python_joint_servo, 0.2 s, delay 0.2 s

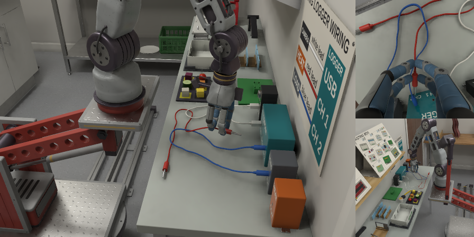R joints 27 18 132 -2 34 -98, 629 -174 80, -5 1 -100, 29 96 -1, 0, tips 19 -5 147, 18 6 147, -18 12 146, -18 -12 146. Torso joints 382. Base. Camera 624 -989 644, -11 83 -55, 99 12 -2
arm.servo_j([0.463, 0.306, 2.301, -0.036, 0.586, -1.711])
arm.gripper.move(0.000)
arm.move_thumb(0.019, -0.005, 0.147)
arm.move_index(0.018, 0.006, 0.147)
arm.move_middle(-0.018, 0.012, 0.146)
arm.move_ring(-0.018, -0.012, 0.146)
torso.move(0.382)
base.move(0.000, 0.000, 0.000)

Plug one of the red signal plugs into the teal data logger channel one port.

arm.servo_j([0.376, 0.400, 2.231, -0.042, 0.565, -1.911])
arm.move_thumb(0.019, 0.008, 0.141)
arm.move_index(0.018, -0.013, 0.138)
arm.move_middle(-0.018, -0.005, 0.139)
arm.move_ring(-0.018, 0.004, 0.139)
